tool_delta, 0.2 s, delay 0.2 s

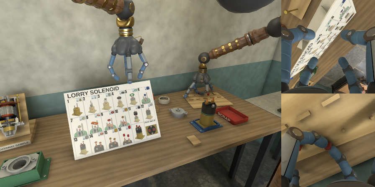R 443 556 1129, 0 100 0, -44 0 90, 10, tips 0 -15 162, 138 0 163, 0 15 162, -138 0 164. L -63 250 713, 0 100 0, 99 0 16, 83, tips 0 51 179, 52 0 179, 0 -51 178, -52 0 179. Base. Camera 569, -1 43 90, 100 3 0

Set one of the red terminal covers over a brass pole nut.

R500500484500500500490t500504497i487500508m500493495r512500508 L500500500500500500501i499500500m500500500r500500500 B500500500
